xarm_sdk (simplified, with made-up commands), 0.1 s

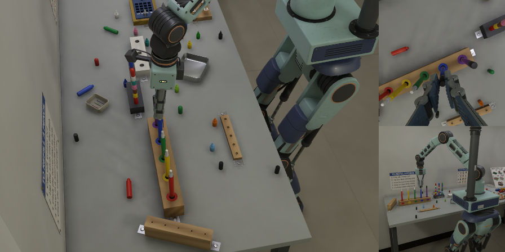R 564 250 965, 11 -3 -99, -20 -98 1, 12. Base. Camera 695 1126 1921, -16 -63 -76, -97 24 0
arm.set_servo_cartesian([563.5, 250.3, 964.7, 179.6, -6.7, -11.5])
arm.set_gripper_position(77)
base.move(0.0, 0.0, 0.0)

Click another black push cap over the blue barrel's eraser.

arm.set_servo_cartesian([568.4, 249.1, 956.7, 179.8, -0.7, -11.5])
arm.set_gripper_position(0)
base.move(0.0, -0.1, 0.0)
